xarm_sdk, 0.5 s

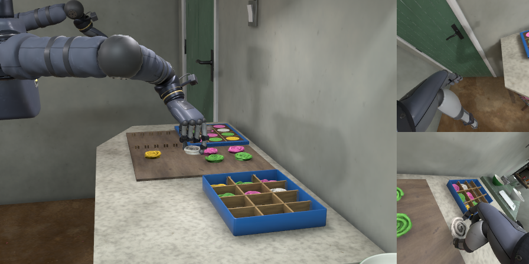R 524 -279 86, 2 0 -100, 44 -90 0, 32, tips 15 14 124, 15 77 125, 6 45 63, -10 42 57, -22 42 51. L 380 481 264, 0 -1 -100, -88 -48 0, 96, tips 15 12 123, 21 -106 124, 4 -106 125, -13 -107 122, -28 -104 102. Base. Camera 148 -1454 436, 31 92 -24, 95 -32 0
right.set_servo_cartesian([524.2, -279.2, 86.2, 179.8, -1.0, 26.4])
right.set_gripper_position(280)
right.move_thumb(14.7, 14.4, 124.4)
right.move_index(15.1, 77.5, 125.2)
right.move_middle(6.3, 44.6, 62.6)
right.move_ring(-9.7, 41.7, 56.6)
right.move_little(-21.9, 42.1, 51.1)
left.set_servo_cartesian([380.4, 480.6, 264.4, 179.8, -0.2, -61.4])
left.set_gripper_position(850)
left.move_thumb(15.1, 12.0, 123.1)
left.move_index(21.1, -105.7, 124.2)
left.move_middle(4.0, -106.2, 125.3)
left.move_ring(-12.5, -106.9, 121.5)
left.move_little(-28.1, -104.4, 102.2)
base.move(0.0, 0.0, 0.0)

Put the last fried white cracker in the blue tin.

right.set_servo_cartesian([527.7, -399.4, 94.4, 179.8, -5.4, 24.0])
right.set_gripper_position(143)
right.move_thumb(16.1, 26.7, 123.1)
right.move_index(16.1, 66.1, 123.4)
right.move_middle(6.3, 44.8, 62.2)
right.move_ring(-10.7, 42.7, 55.6)
right.move_little(-21.3, 41.5, 51.5)
left.set_servo_cartesian([380.2, 479.5, 265.3, 179.8, -0.1, -61.4])
